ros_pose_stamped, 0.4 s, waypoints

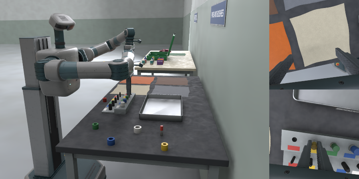R 482 79 62, 0 0 -100, 0 -100 0, 16. L 422 435 190, 0 0 -100, -9 -100 0, 128. Base. Camera 799 -1440 534, -17 95 -28, 98 18 -1
right_pose: {position: {x: 0.4820, y: 0.0793, z: 0.0622}, orientation: {x: 1.000, y: 0.002, z: -0.001, w: 0.001}}
right_gripper: {position: 0.0160}
left_pose: {position: {x: 0.4224, y: 0.4352, z: 0.1903}, orientation: {x: -0.999, y: 0.045, z: 0.002, w: 0.001}}
left_gripper: {position: 0.1280}
base: {forward: 0.0000, left: 0.0000, turn_left: 0.000}

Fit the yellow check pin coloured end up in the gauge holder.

right_pose: {position: {x: 0.4819, y: 0.0790, z: 0.0497}, orientation: {x: 1.000, y: 0.002, z: 0.000, w: 0.001}}
right_gripper: {position: 0.0001}
left_pose: {position: {x: 0.4224, y: 0.4353, z: 0.1903}, orientation: {x: -0.999, y: 0.045, z: 0.002, w: 0.002}}
base: {forward: 0.0001, left: -0.0001, turn_left: 0.000}
